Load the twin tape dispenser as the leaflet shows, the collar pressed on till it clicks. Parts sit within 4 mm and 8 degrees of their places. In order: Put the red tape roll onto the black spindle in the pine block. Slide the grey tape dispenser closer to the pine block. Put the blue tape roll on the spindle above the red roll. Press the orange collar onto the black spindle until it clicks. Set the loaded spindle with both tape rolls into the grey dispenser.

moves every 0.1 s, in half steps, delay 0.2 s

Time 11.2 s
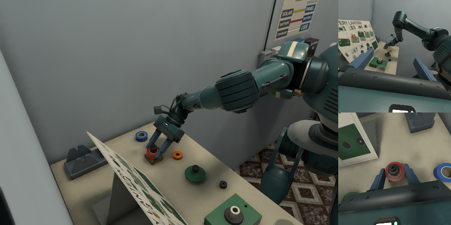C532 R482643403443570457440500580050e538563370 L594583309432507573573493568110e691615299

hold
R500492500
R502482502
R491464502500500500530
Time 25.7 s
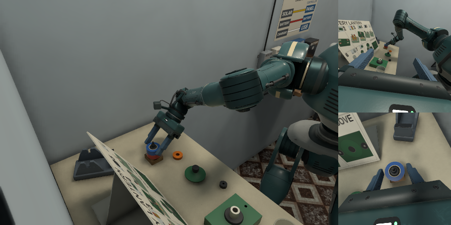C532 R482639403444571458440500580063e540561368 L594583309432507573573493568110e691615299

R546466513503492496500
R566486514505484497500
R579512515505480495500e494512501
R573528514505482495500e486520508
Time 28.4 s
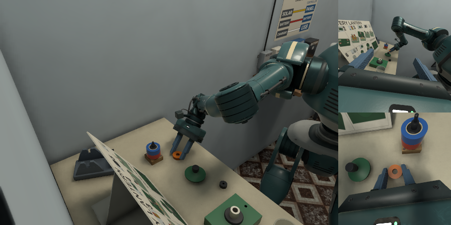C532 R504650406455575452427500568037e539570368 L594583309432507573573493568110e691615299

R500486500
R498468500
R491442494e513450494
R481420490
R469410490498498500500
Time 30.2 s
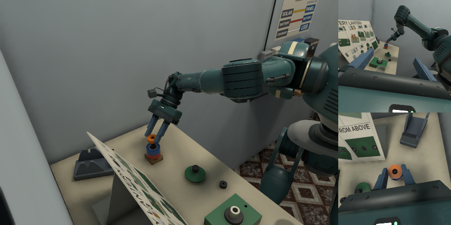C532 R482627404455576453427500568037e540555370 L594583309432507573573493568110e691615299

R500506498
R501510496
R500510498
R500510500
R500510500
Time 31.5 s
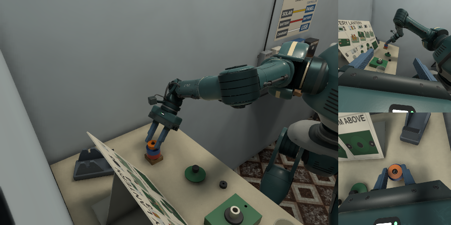C532 R482634403455576452427500568037e539559370 L594583309432507573573493568110e691615299

R502518502
R500524500
R500528500
R498504500500500500500
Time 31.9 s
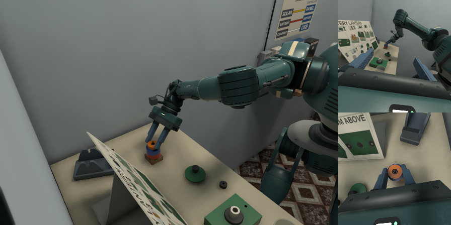C532 R482634403454574452427499568037e539560370 L594583309432507573573493568110e691615299

R500502502503500496500
hold
hold
R500502500500500500500
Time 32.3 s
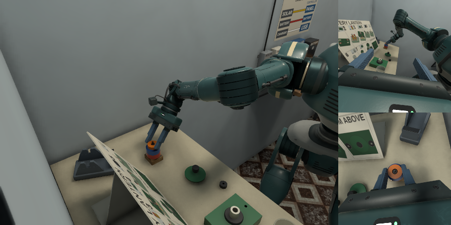C532 R482634403455575452427500568037e539560370 L594584309432507573573493568110e691615299

hold
R500502500500500498515
R502502502
hold
hold
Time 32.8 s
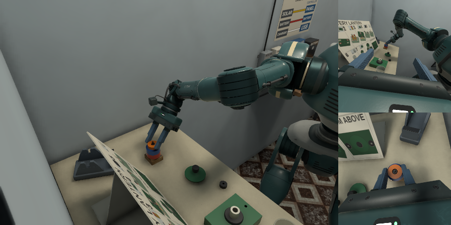C532 R482635403455575452427500568041e539560370 L594583309432507573573493568110e691615299

R500500500500500500520
R500502498498500502500
R500504498493500507500
R498502500480500519500
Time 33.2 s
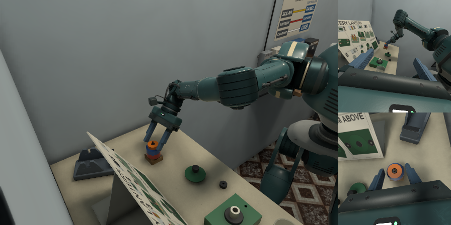C532 R482635404455575452427500568061e538560370 L594583309432507573573493568110e691615299

R498502500468500529500
R498512498463500536500
R500528498460500537500
R500532502468500531500e449544568
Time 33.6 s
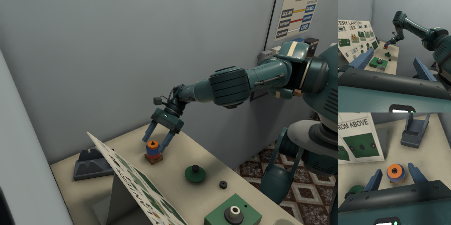C532 R482635403446561442427500568072e533562375 L594583309432507573573493568110e691615299

R499524504480500521460e466530553
R502514500490500510460e482514531
R502506498496500501460e493506513
R500500500498498500460
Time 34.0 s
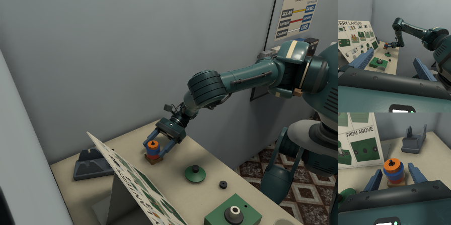C532 R482641403435532431427500568072e523571388 L594583309432507573573493568110e691614299

R500502502500500500460
R500502500502500498490
R500502498500500498490
R500502500500500500490
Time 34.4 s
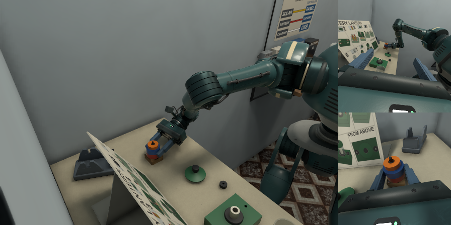C532 R482642403435530430427500568050e522572389 L594583309432507573573493568110e691615299

hold
hold
R500490500
R496476499499502496500
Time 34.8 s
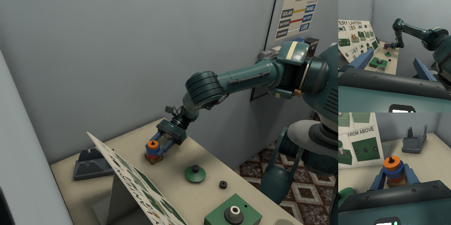C532 R482642403435530430427500568050e522572389 L594583309432507573573493568110e691615299

R481466490490508478500
R463464483481514458500
R449458478478520445500
R444452475477528439500
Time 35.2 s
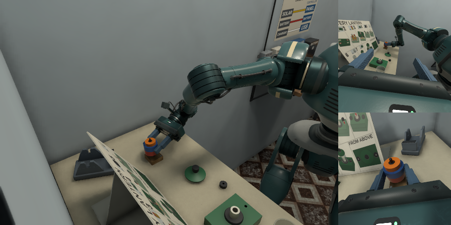C532 R479636402436534431431512571050e523566388 L594583309432507573573493568110e691615299

R444444475477532437500
R443440479475536436500
R444442481477540439500
R448448484479542439500
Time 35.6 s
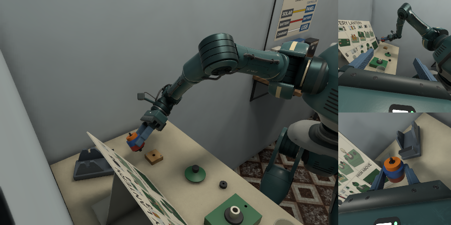C532 R467625397443552436462552576050e529547387 L594583309432507573573493568110e691615299

R452460487480544441500
R449474488482548444500
R447496490484552446500
R445514492484554446500
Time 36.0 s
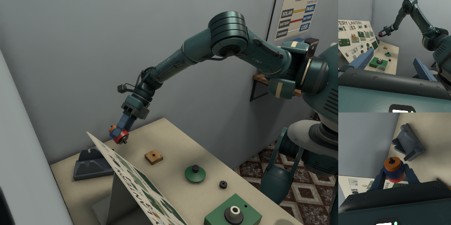C532 R456615393451567444515569571050e533536389 L594583309432507573573493568110e691615299

R441532491485556448500
R439544491488556453500
R437546488490554457500
R437542488493548464500
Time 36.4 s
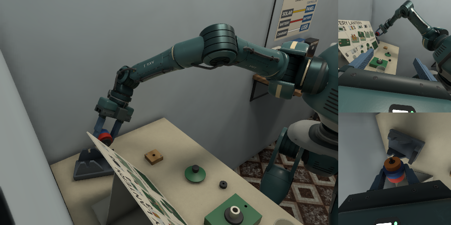C532 R443619391461580455566558547050e529542391 L594583309432507573573493568110e691615299

R451526491496532479500
R469510492498516491500
R485500495
hold
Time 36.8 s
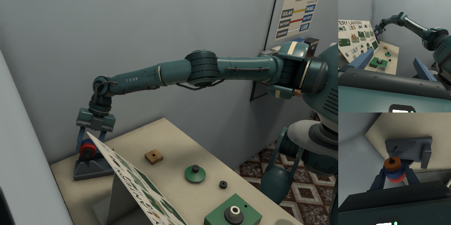C532 R431627389468587463588542522050e521559396 L594583309432507573573493568110e691615299

R500500500498500500500
hold
R500500500
hold
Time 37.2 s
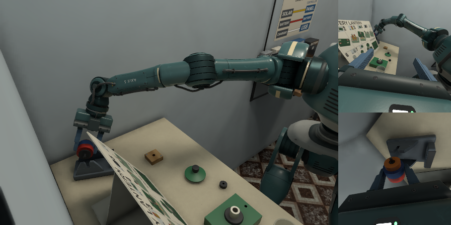C532 R429627389468587463588542521050e519562397 L594583309432507573573493568110e691615299

hold
hold
hold
R500498498
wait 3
R500502502
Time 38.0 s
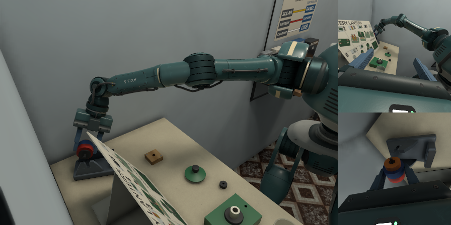C532 R429627388468587462588542521050e519562398 L594583309432507573573493568110e691615299

R501506504498500500500
R501508504
R502510502
R500510500
R500510500
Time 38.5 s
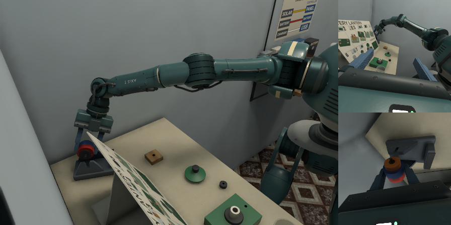C532 R430628389468587462589542520050e519562398 L594583309432507573573493568110e691615299

R500510500
R500512500
R500510500
R502510500
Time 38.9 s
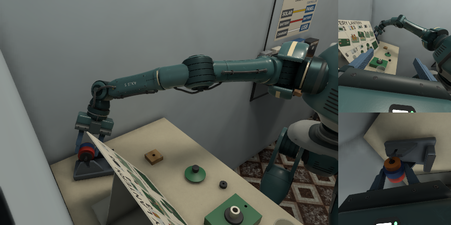C532 R430631389468587462589542520050e519563398 L594583309432507573573493568110e691615299

R502510500
R500510500
R500510500
R500510500
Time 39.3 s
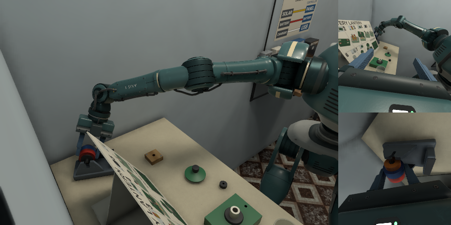C532 R430633389468587462589542520050e519565398 L594583309432507573573493568110e691615299

R500510500
R500510500
R500510500
R500510500
